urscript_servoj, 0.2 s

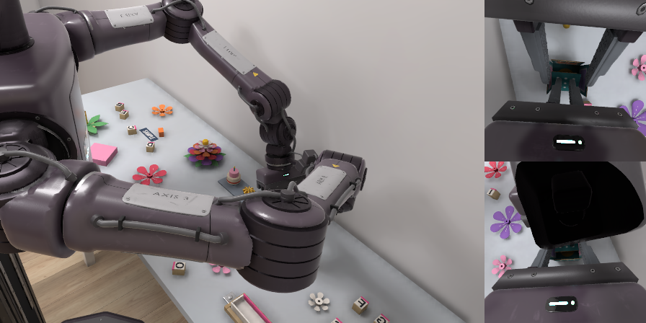R joints 91 28 -110 77 -43 33 49, 551 -16 80, -10 61 -79, 99 16 0, 54. L joints 95 21 -116 81 -45 14 74, 550 5 45, 6 -37 -93, -99 -15 0, 14. Torso joints 727. Base. Camera 197 -615 733, 28 74 -61, 95 -30 7
servoj([1.5798, 0.4958, -1.9164, 1.3405, -0.7473, 0.5674, 0.8592]) # right
rq_move(130) # right
servoj([1.6524, 0.3589, -2.0325, 1.4214, -0.7778, 0.2521, 1.2938]) # left
rq_move(222) # left
set_torso([0.727])
set_base([0.000, 0.000, 0.0000])

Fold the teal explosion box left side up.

servoj([1.5746, 0.4912, -1.9210, 1.3352, -0.7467, 0.5639, 0.8580]) # right
servoj([1.6133, 0.3076, -2.0325, 1.3657, -0.7613, 0.2407, 1.2933]) # left
